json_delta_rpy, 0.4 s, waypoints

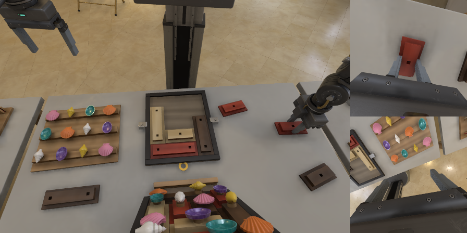R 404 -348 1072, 0 0 -100, 0 -100 0, 110. L 424 459 805, 0 0 -100, 99 13 0, 35. Camera 807 32 1393, -54 -4 -84, -9 100 1

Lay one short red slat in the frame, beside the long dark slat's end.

{"right": {"position": {"x": 0.1, "y": -0.2, "z": 0.0}}, "left": {"position": {"x": -8.4, "y": -43.4, "z": 43.9}, "rotation": {"roll": -0.1, "pitch": -0.2, "yaw": -10.4}, "grip": 0.28}}
